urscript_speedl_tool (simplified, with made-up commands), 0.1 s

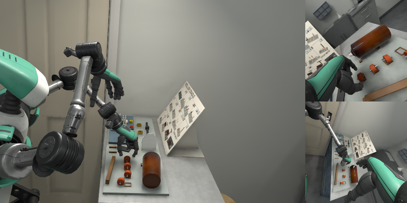R -136 413 1063, 0 100 -1, 50 1 87, 96, tips 15 -12 123, 21 106 124, 4 106 125, -13 107 122, -28 104 102. L -37 735 1248, 0 100 -6, -100 0 -4, 26, tips 15 -18 124, 15 -75 125, 7 -43 74, -10 -40 66, -21 -39 59. Base. Camera 1648, 4 35 93, 99 -10 0

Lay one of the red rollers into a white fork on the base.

right: speedl(in_tool([0.000, 0.000, 0.000, 0.00, 0.00, 0.00]), a=5)
right: rq_move(0)
right: set_thumb([0.000, 0.000, 0.000])
right: set_index([0.000, 0.000, 0.000])
right: set_middle([0.000, 0.000, 0.000])
right: set_ring([0.000, 0.000, 0.000])
right: set_little([0.000, 0.000, 0.000])
left: speedl(in_tool([0.004, 0.007, 0.038, 0.00, 0.00, 0.00]), a=5)
left: rq_move(186)
left: set_thumb([0.000, 0.000, 0.000])
left: set_index([0.000, 0.000, 0.000])
left: set_middle([0.000, 0.000, 0.000])
left: set_ring([0.000, 0.000, 0.000])
left: set_little([0.000, 0.000, 0.000])
set_base([0.000, 0.000, 0.00])
